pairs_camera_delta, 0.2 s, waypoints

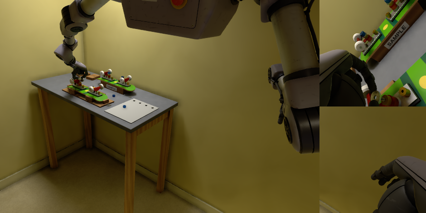R 467 34 824, -8 90 43, 57 -31 76, 96, tips 15 -12 123, 26 105 124, 5 106 125, -16 106 122, -40 102 103. L -508 -176 1377, -26 76 59, -59 36 -72, 6, tips 15 -30 109, 22 -58 110, 5 -44 68, -12 -41 61, -27 -39 54. Base. Camera 1348, 8 -90 -43

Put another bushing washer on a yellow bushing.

R: thumb thumb_x=+0 thumb_y=+0 thumb_z=+0 | L: position x=+0 y=+2 z=-1 rotation rx=-1.1 ry=+0.0 rz=-0.2 grip=-6 thumb thumb_x=+1 thumb_y=-4 thumb_z=-1 index index_x=+0 index_y=+4 index_z=-2 middle middle_x=+0 middle_y=+0 middle_z=+0 ring ring_x=+0 ring_y=+0 ring_z=+0 little little_x=+0 little_y=+0 little_z=-1
